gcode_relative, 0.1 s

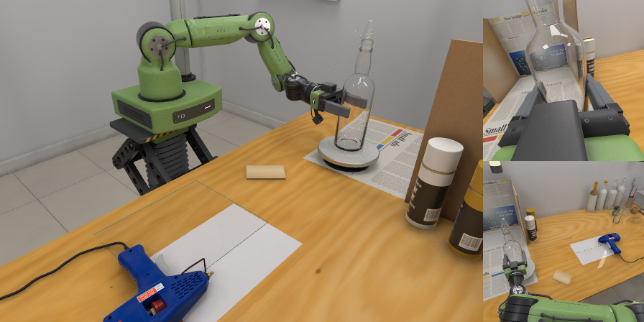R 538 293 169, 100 -9 -1, -9 -100 0, 83. Camera 941 -604 543, -59 63 -51, 73 68 0

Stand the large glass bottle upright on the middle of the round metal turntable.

G91 G1 X0.3 Y-0.5 Z-2.6 A0.0 B0.0 C0.0 S72.5
